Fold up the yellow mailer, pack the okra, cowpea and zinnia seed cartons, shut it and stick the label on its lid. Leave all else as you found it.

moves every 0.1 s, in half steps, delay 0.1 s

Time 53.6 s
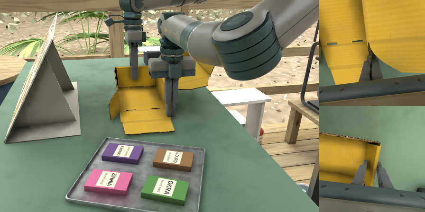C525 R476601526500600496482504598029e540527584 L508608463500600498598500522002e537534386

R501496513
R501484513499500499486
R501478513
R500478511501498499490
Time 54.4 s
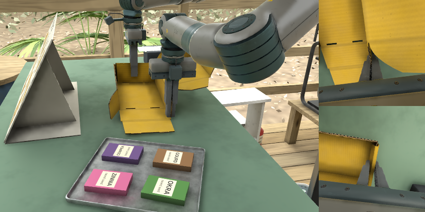C525 R476599528500600500481500598014e539525585 L508609464498600501598501522002e539535384

R503524497479500495494
R502524496486498497494
R503524497500498500494
R503524497511498503500
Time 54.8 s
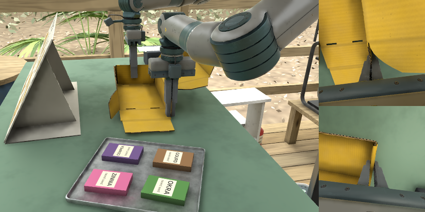C525 R476601529502600492482509598012e541527586 L508608464500600497598501522002e537534386

R503530500513498505500
R504534499511496503500
R504542499507498502500
R504552499
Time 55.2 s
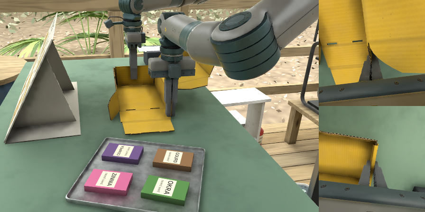C525 R475602529500600499482501598010e540527583 L508608464500600497598501522002e537535386

R504560499
R506556497499498499495e505518490
R509534497500496497495
R509514497500496497495
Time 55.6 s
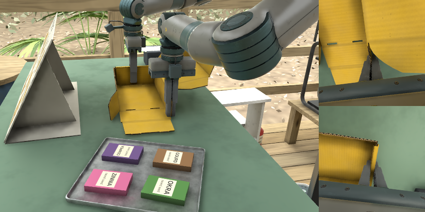C525 R475606529499600501482499598009e540528582 L508608464500600498598501522002e537535386

R509512497
hold
hold
hold
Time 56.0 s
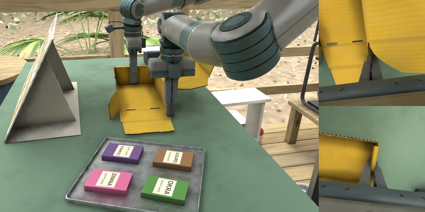C525 R475606529499600501482499598009e540527583 L508608464500600498598501522002e537535386

hold
R513504502500500497500 L501512499501504499500
R517498503 L500500500504508499528
R517506503 L500494500506508500500
R511516500 L497488497
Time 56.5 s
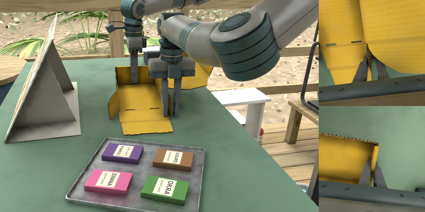C525 R476606529499600500483499598009e540528584 L508608464500600499598500519031e537534385

R507518502 L505484487e500484486
L509480475500496500496
L521474461502478493500
L534468457503456489492
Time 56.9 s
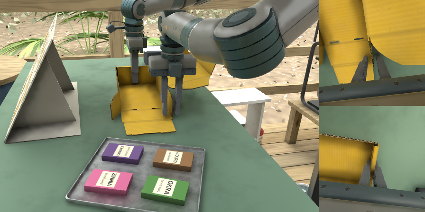C525 R476606529499600501482499598009e541528584 L509606461500600500598500519026e538532382

L545464469506432483500
L553466486508416479492
L557468502508402476500
L558470509509396475496
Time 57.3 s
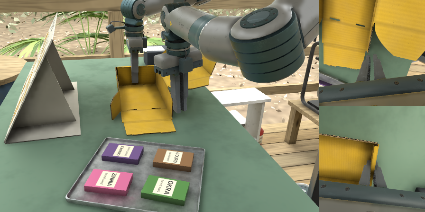C525 R476606529499600501482499598009e541528584 L516600456509599506582490556010e543531375

L555470512509394475500
L549474514509396475495
L540480520509394475500e539508469
L530486527509394475500
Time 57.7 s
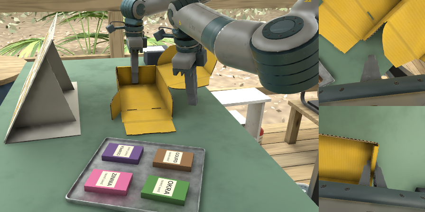C525 R476606529500600501482499598009e541528584 L525595458515597519531477592000e550533369

L518492525509412478500
L509498522506438483500
L502502511503466492500
hold
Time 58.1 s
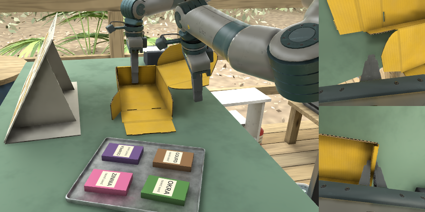C525 R476606529500600501482499598009e541528584 L528594461514594531481472594000e555535365

L500500503
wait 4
L500500503
hold
hold
hold
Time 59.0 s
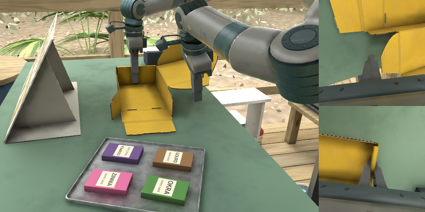C525 R476606529500600501482499598009e541528584 L528594462513594532477472593000e556535365

L507502496501502499500
L513500496
L506484519
L493464545
L483446555
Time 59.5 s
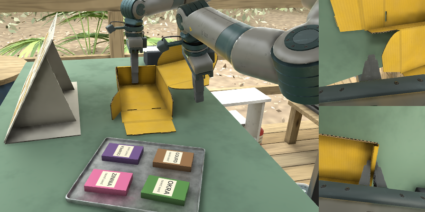C525 R476606529500600501482499598009e541528584 L529594462514594532478471593000e557535364

L480438546497502500500
R507518502 L476436542
L474442549497500503500
L478452559493502504500
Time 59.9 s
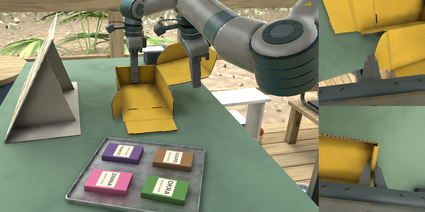C525 R476606530500600501481499598009e541528584 L527584468515594530478473594000e548534371

L483464567487502507500
L492482573480504508500
L499502578476504509500
L501530581471504510500
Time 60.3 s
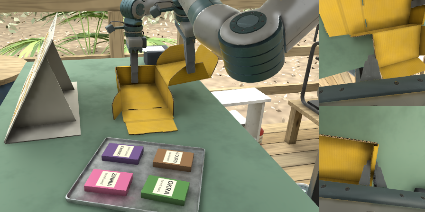C525 R476606530500600501481499598009e541528584 L523578479513596524480479596000e538533384

L503552579470504509500e445504623
L501572565473502509500e455496605
L495580551480502508500e473502580
L490582531488500505500
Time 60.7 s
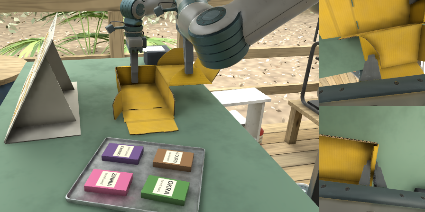C525 R476606530500600501481499598009e540528584 L523585492508599506483495598000e528534405

L490568515
L500496497
L511418476e477444478
L509376445e469408447
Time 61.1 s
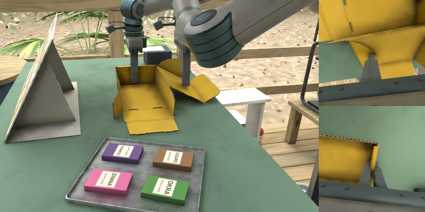C525 R476606529500600501481499598009e541528584 L522596496506600501483500599000e527537411

L503384418e482406422
L504428398
L504472393
L488516405499500501500
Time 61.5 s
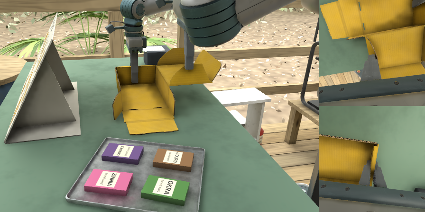C525 R476606529500600501481499598009e541528584 L523577484505600502483499599000e524523400

L464548424497500506500
L452568446497500508500
L456582459
L473592476498500504500
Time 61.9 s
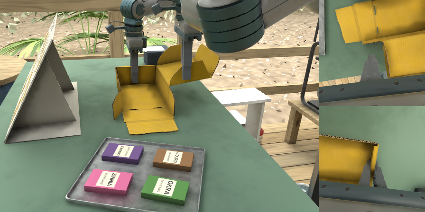C525 R476606529500600501481499598009e541528584 L519583470503600501483500599000e531523386

L484594485
L474570486
L455536481500500503500
L434510485
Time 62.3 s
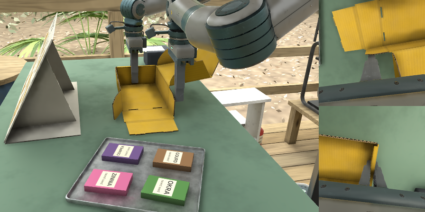C525 R476606529500600501481499598009e541528584 L514598466502600500483500599000e535529384

L424500494e481482515
L417498523
L420498550
L437498570
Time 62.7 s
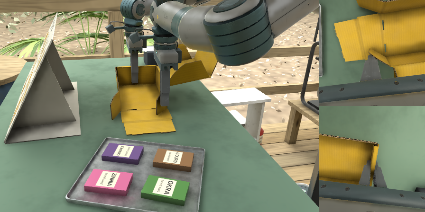C525 R476606529500600501482499598009e541528584 L502600465501600500483500599000e533527386

L461498575
L485496574
L503498574
L527498573
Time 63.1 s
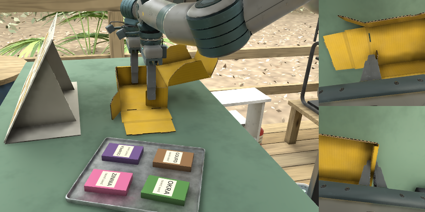C525 R476606529500600501482499598009e541528584 L493600477501600500483500599000e527528399

L543498567
L541498547
hold
hold
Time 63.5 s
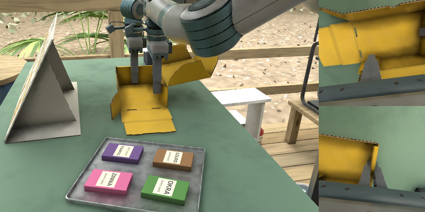C525 R476606529500600501482499598009e541528584 L499600488501600500483500599000e525530408

hold
hold
L506500503
L503500500500502500500
L480500475
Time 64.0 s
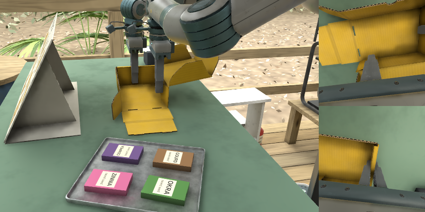C525 R476606529500600501481499598009e541528584 L499600489500600500483500599000e525531408

L454500445e503480465
L455500422e509478445
L476498418
L504500431
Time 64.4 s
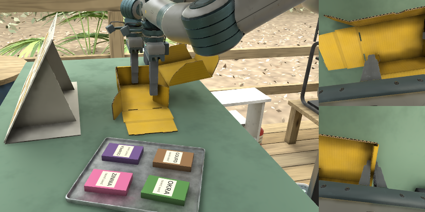C525 R476606529500600501481499598009e541528584 L494600482500600500484500599000e526528403

L511494441500500503500
L485474451498500510500
L445450456496500520500
L415434459495500527500
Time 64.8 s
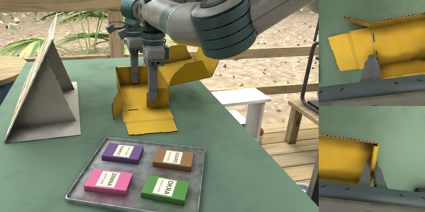C525 R476606529500600501481499598009e541528584 L494599470499600500484500599000e529527393

L404436461495500530500
L394456468495500530500e487466495
L386480475495500530500
L383504480495500530500
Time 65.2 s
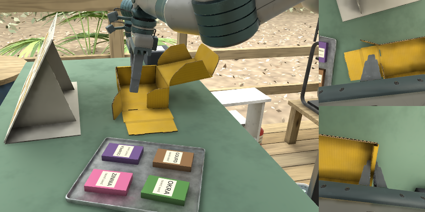C525 R476606529500600501481499598009e541528584 L478589464483598498484499599000e528520389

L390522485495500530500
L420550490496500523500
L461574493
L533564486500500497500e517528489
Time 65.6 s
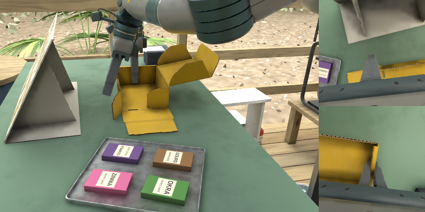C525 R476606529500600501481499598009e541528584 L459592461467594495484500599000e527520392

L593538479502500485500e527514461
L616510490505500470500e518500464
L610502515507500461500
L589500551507500455500
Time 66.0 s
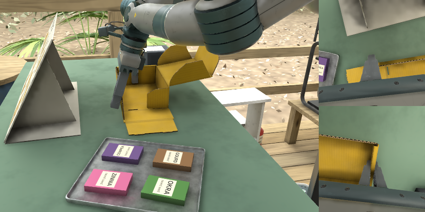C525 R476606529500600501481499598009e541528584 L469600458473596496484500599000e530524388

L572498580507500455500
L549498591505500468500
L521498587502500482500
L496498578
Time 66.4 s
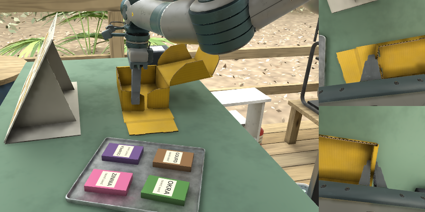C525 R476606529500600501481499598009e541528584 L482600468497600500484500599000e527525395

L476498571
L454498559
L439498549e475488573
L445498532e481486556
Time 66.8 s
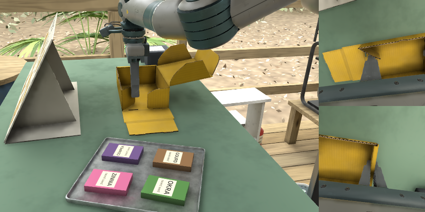C525 R476606529500600501481499598009e541528584 L479600481501600500484500599000e523526408

L471498516
L523500487
L562500461
L569500439
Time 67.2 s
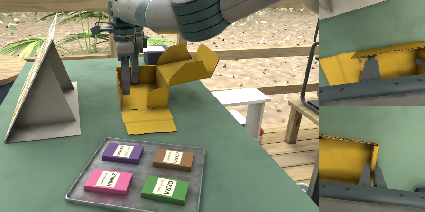C525 R476606529500600501482499598009e541528584 L474600484501600500484500599000e521524414

L551500431
L522498433
L509502434
L514506418e526492432
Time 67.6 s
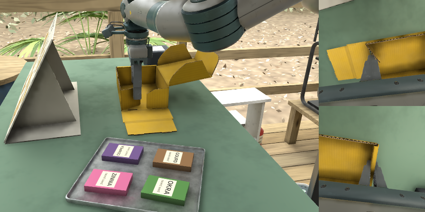C525 R476606529500600501482499598009e541528584 L483600473500600500484500599000e525526400

L529514393e540488408
L543518376
L547520369
L547520371
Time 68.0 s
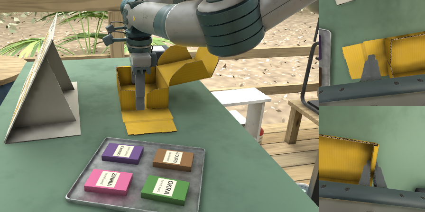C525 R476606529500600501482499598009e541528584 L486602457500600500484500599000e532524385

L542520381
L534516405
L524510434
L514504465
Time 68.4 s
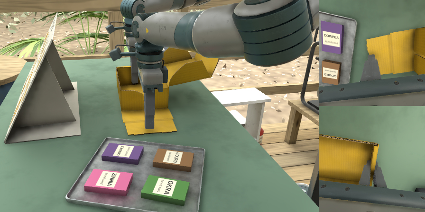C525 R476606529500600501482499598009e541528584 L494605436500600500484500599000e543522368

hold
hold
hold
R507508502496500498500
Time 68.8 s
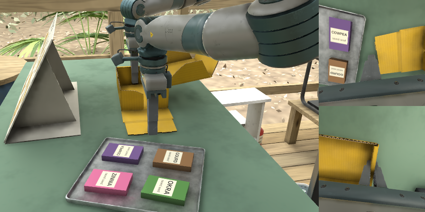C525 R476606529500600501482499598009e541528584 L495606431500600500484500599000e546522365

R506500503492500497500 L503500500
R506498503489500497500 L508502500500498500500
R506498503489500497500 L514502500499496501500
R506498503492500497500 L511502515
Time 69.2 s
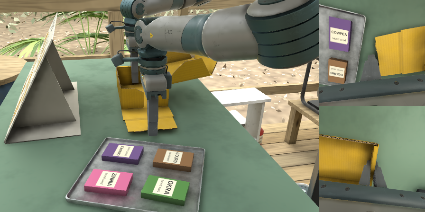C525 R476606529501600496481504598009e541528585 L496607431500600500483500599000e546522365

L503498530500498500500
L497478532506498500500
L496454525513498502500
L498428527518500505500
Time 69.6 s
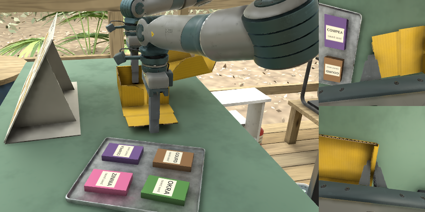C525 R477606530501600494482506598009e542529587 L496605435500600501482499598000e545523366

L496416537521500505500e502468482
R506498497500500500500 L492416554523500504500
R503498497501500499500 L488426566523500504500
R503498497503500500500 L487436580520502504500
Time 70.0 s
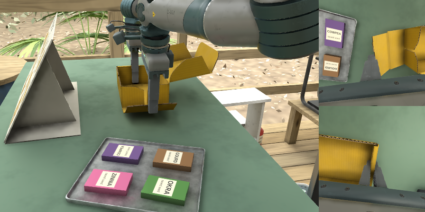C525 R477606530501600495482505598009e542529587 L495592441498599513481487597000e546518363

R503498497503500500500 L486444590517502503500
R503498497503500500500 L487454586517500503500
R503500497503500500500 L490466572517500503525
R503506497504500499500 L493488548521500505500
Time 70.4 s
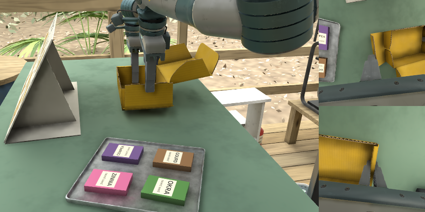C525 R477606530500600498482502598009e542528586 L492583455496597523482477596003e542517367

R503514497504500499500 L496508537527500505540
R503516497 L493520551532500505540
L487524580537500507517
R504516499 L482534596539500507500e506552524
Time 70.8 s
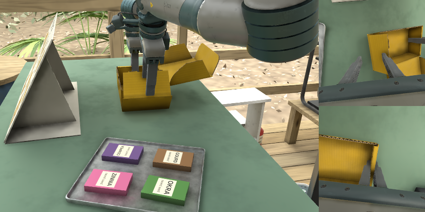C525 R477606530500600501482499598009e541528584 L491584463493592538483461591072e544520367

R504516499499500499500 L483538593538500508500
L488526569527500505500
L493510545511500503480
L496510525493500498500
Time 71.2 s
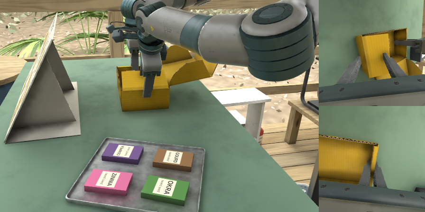C525 R477606530500600501482499598009e541528584 L488589477490582556485443581072e545529371

L498522513477500496500
L500534506466500493500
L500544503461500493496
L501544501456500491500
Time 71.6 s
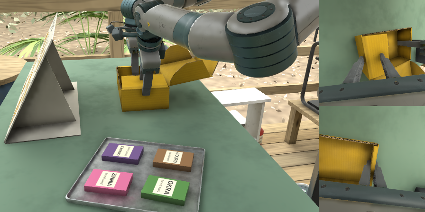C525 R477606530500600501482499598009e541528584 L488592479492589545484454587049e541529376

L501546501456500491495
L501542499454500491500
L501542499454500491493
L502540493456500491500
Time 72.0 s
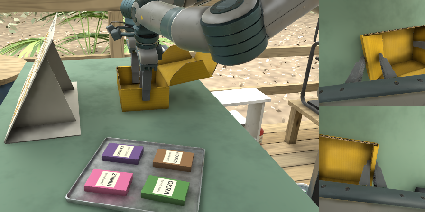C525 R477606530500600501482499598009e541528584 L488599478496598520482479596039e532528389

L503536494463500493490
L503520489475500496500
L503506492489500500490
L503492486e497488491
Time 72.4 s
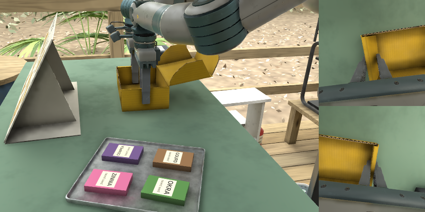C525 R477606530500600501482499598009e541528584 L488603477500600500481500598026e526527401

L503482486500500500490
L503474486500500500490
L503474489497500500490
L502476493497500500490
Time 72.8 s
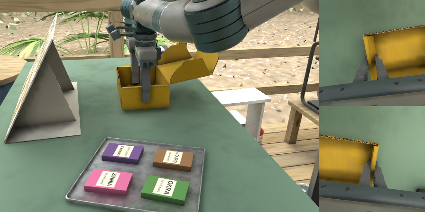C525 R476606529500600498481502598009e541528584 L489600475500600501481499598019e526526399

L502482496500500500491
L500498500511500503492
L500514503521502505493
L501524504521502505493
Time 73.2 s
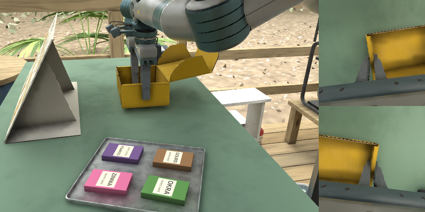C525 R476606529501600497481503598009e541529585 L489599474499600504481496598013e526525396

L500522506511500503493
L500518506497500500494
L501518504486500497500
L500526503483500497500
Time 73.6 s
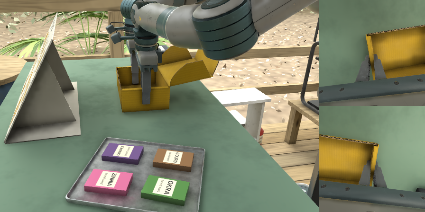C525 R477606528500600500481500598009e541528584 L489602474499600508481492598013e529527393

L501534501485500498500
L501542501
L501552501
L501560501
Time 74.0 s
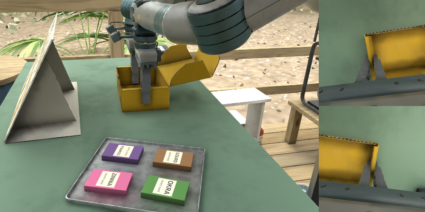C525 R477606529500600500482500598009e541528583 L489603474500600500481500598012e527527399

L501554504501500499495
L504522504501500499495
L504504504501500499495
L504500504
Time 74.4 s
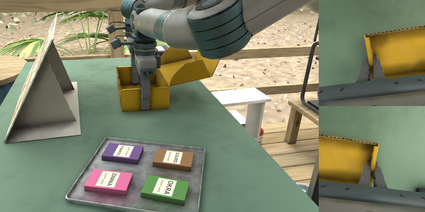C525 R477606529500600500482500598009e541528583 L488607474500600499482501598009e527529400

hold
hold
hold
hold
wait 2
